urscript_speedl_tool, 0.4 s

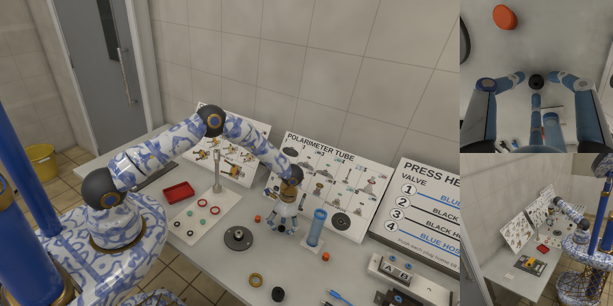R 217 808 687, 0 100 0, 98 0 22, 44, tips 0 -30 146, 26 15 146, -26 15 146. Base. Camera 1631, 1 57 82, 100 -2 0

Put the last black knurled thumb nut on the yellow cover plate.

speedl(in_tool([0.000, 0.000, 0.007, 0.00, 0.00, 0.00]), a=5)
rq_move(178)
set_thumb([0.000, 0.006, 0.000])
set_index([-0.003, -0.002, 0.000])
set_middle([0.006, -0.003, 0.000])
set_base([0.000, 0.000, 0.000])
